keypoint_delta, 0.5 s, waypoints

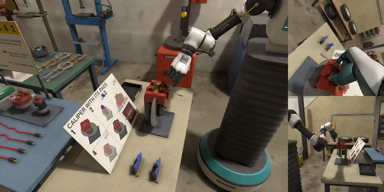R 134 446 687, -33 94 9, -32 -2 -95, 10, tips 15 29 124, 15 65 126, 7 43 73, -10 40 66, -21 39 59. Base. Camera 1490, -2 60 80, 100 4 0

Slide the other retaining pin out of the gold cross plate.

R482524517503497510506501518t500500500i500499500m500500500r500500500l500500499 B500500500
